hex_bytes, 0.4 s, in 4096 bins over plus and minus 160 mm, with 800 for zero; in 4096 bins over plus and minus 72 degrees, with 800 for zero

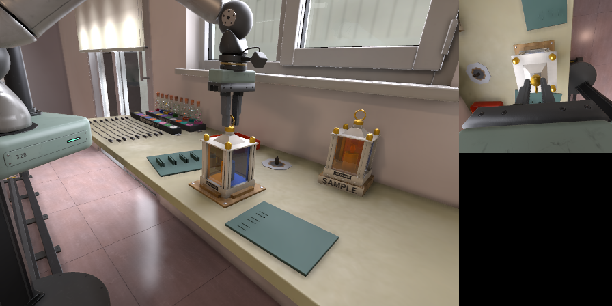R 9 128 605, 0 100 0, -75 0 -66, 20. Base. Camera 1052, 2 33 94, 100 -5 0

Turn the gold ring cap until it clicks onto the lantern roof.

80180076A800800800D0D800800800
